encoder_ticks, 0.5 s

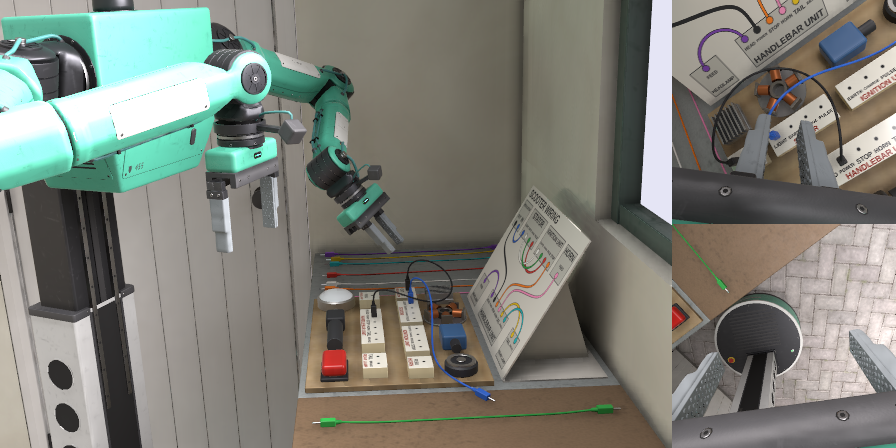R joints 77 57 -73 126 -92 99 -112, 456 -243 376, 0 0 -100, 1 -100 0, 110. L joints 35 72 -79 135 7 -72 59, 429 342 177, 60 16 -78, -24 -90 -37, 24. Torso joints 878. Base. Camera 1026 -1109 671, -43 86 -27, 90 43 -5
2922,2698,1218,3487,1000,3175,769,110,2442,2872,1148,3582,2125,1229,2718,24,878,0,0,2048

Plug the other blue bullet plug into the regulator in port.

2922,2698,1219,3487,1000,3176,769,110,2598,2805,1120,3565,2276,1235,2174,24,877,0,0,2048
